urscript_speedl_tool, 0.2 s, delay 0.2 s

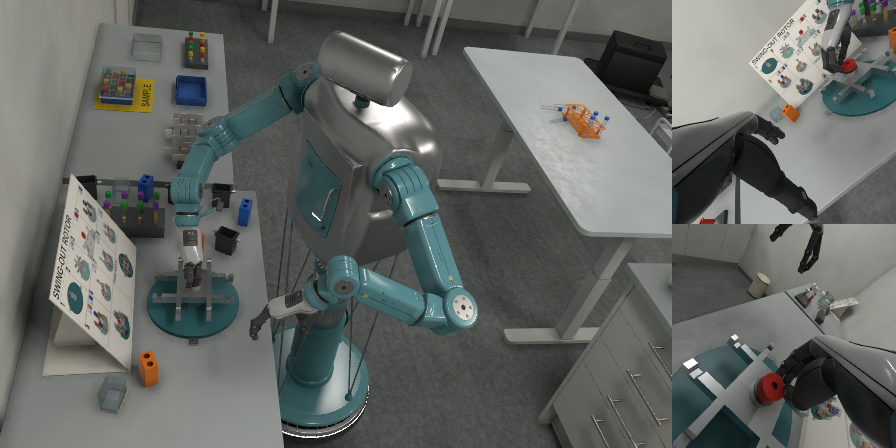R -154 1219 1156, -1 100 -2, 22 -1 -98, 2, tips 2 49 117, 21 67 125, 5 67 125. L 75 1127 934, 0 100 0, 99 0 15, 96, tips 15 10 124, 21 -102 125, 4 -103 125. Base. Camera 1329, 12 64 76, 98 -18 0

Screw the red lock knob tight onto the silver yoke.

speedl(in_tool([-0.002, 0.001, 0.000, 0.02, -0.04, 0.87]), a=5) # right
rq_move(203) # right
set_thumb([-0.004, -0.027, 0.005]) # right
set_index([0.000, 0.000, 0.000]) # right
set_middle([0.000, 0.000, 0.000]) # right
speedl(in_tool([0.000, 0.000, 0.000, 0.00, 0.00, 0.00]), a=5) # left
rq_move(0) # left
set_thumb([0.000, 0.000, 0.000]) # left
set_index([0.000, 0.000, 0.000]) # left
set_middle([0.000, 0.000, 0.000]) # left
set_base([0.000, 0.000, 0.00])
